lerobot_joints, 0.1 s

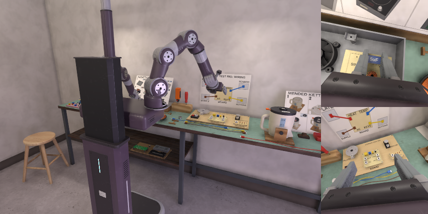R joints 38 17 30 103 131 34 27, 528 -430 291, 84 -12 -53, -14 -99 0, 94. L joints 11 48 61 32 -79 -7 -109, 650 274 47, 65 1 -76, 1 -100 0, 31. Torso joints 716. Base. Camera -793 -641 575, 86 43 -29, 44 -90 -1
{"right_j1.pos": 37.8, "right_j2.pos": 16.6, "right_j3.pos": 29.9, "right_j4.pos": 103.0, "right_j5.pos": 130.9, "right_j6.pos": 34.3, "right_j7.pos": 26.9, "right_grip.pos": 100, "left_j1.pos": 10.8, "left_j2.pos": 48.2, "left_j3.pos": 61.3, "left_j4.pos": 31.9, "left_j5.pos": -78.9, "left_j6.pos": -6.8, "left_j7.pos": -108.9, "left_grip.pos": 33, "t1.pos": 715.7, "forward.pos": 0.0, "left.pos": 0.0, "turn_left.pos": 0.0}

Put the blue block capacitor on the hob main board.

{"right_j1.pos": 37.8, "right_j2.pos": 16.6, "right_j3.pos": 29.9, "right_j4.pos": 103.0, "right_j5.pos": 130.9, "right_j6.pos": 34.3, "right_j7.pos": 26.9, "right_grip.pos": 100, "left_j1.pos": 10.6, "left_j2.pos": 48.3, "left_j3.pos": 61.5, "left_j4.pos": 31.6, "left_j5.pos": -78.8, "left_j6.pos": -6.7, "left_j7.pos": -108.9, "left_grip.pos": 0, "t1.pos": 715.7, "forward.pos": 0.0, "left.pos": -0.3, "turn_left.pos": 0.0}
